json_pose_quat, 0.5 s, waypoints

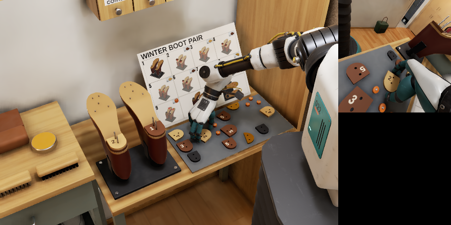R 228 -535 766, 0 0 -100, 71 71 0, 63, tips 15 8 125, 24 86 126, 6 85 125, -10 40 66, -21 39 59. Base. Camera 368 581 1912, -1 -73 -68, -100 6 -4
{"arm": {"position": [0.228, -0.535, 0.766], "rotation": [0.001, -0.381, -0.924, -0.001], "gripper": 0.063, "thumb": [0.015, 0.008, 0.125], "index": [0.024, 0.086, 0.126], "middle": [0.006, 0.085, 0.125], "ring": [-0.010, 0.040, 0.066], "little": [-0.021, 0.039, 0.059]}, "base": [0.000, 0.000, 0.000]}

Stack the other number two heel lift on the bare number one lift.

{"arm": {"position": [0.228, -0.535, 0.760], "gripper": 0.041, "thumb": [0.015, 0.016, 0.125], "index": [0.024, 0.083, 0.126], "middle": [0.006, 0.081, 0.125], "ring": [-0.010, 0.040, 0.063], "little": [-0.021, 0.039, 0.057]}, "base": [0.000, 0.000, 0.001]}
